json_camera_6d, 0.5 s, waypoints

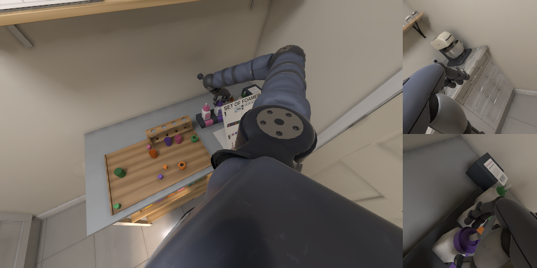R 113 -196 837, 0 58 81, 77 -52 37, 50, tips 15 14 124, 24 79 125, 6 80 126, -10 40 66, -21 39 60. L -553 336 152, -33 46 83, 90 41 13, 96, tips 15 12 123, 21 -106 124, 4 -106 125, -13 -107 122, -28 -104 102. Base. Head -54 55. Camera 702, 0 -57 -82
{"right": {"position": [0.113, -0.196, 0.837], "rotation": [-0.635, -0.631, 0.446, 0.773, -0.515, 0.371], "gripper": 0.050, "thumb": [0.015, 0.014, 0.124], "index": [0.024, 0.079, 0.125], "middle": [0.006, 0.080, 0.126], "ring": [-0.010, 0.040, 0.066], "little": [-0.021, 0.039, 0.060]}, "left": {"position": [-0.553, 0.336, 0.152], "rotation": [0.280, -0.788, 0.548, 0.902, 0.411, 0.131], "gripper": 0.096, "thumb": [0.015, 0.012, 0.123], "index": [0.021, -0.106, 0.124], "middle": [0.004, -0.106, 0.125], "ring": [-0.013, -0.107, 0.122], "little": [-0.028, -0.104, 0.102]}, "base": [0.000, 0.000, 0.000], "head": [-0.942, 0.961]}

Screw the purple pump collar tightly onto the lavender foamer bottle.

{"right": {"position": [0.114, -0.195, 0.837], "rotation": [-0.993, 0.093, -0.072, -0.117, -0.810, 0.575], "gripper": 0.050, "thumb": [0.015, 0.014, 0.124], "index": [0.024, 0.079, 0.125], "middle": [0.006, 0.080, 0.126], "ring": [-0.010, 0.040, 0.066], "little": [-0.021, 0.039, 0.060]}, "left": {"position": [-0.553, 0.336, 0.151], "rotation": [0.280, -0.788, 0.548, 0.902, 0.412, 0.132], "gripper": 0.096, "thumb": [0.015, 0.012, 0.123], "index": [0.021, -0.106, 0.124], "middle": [0.004, -0.106, 0.125], "ring": [-0.013, -0.107, 0.122], "little": [-0.028, -0.104, 0.102]}, "base": [0.000, 0.000, 0.000], "head": [-0.941, 0.961]}
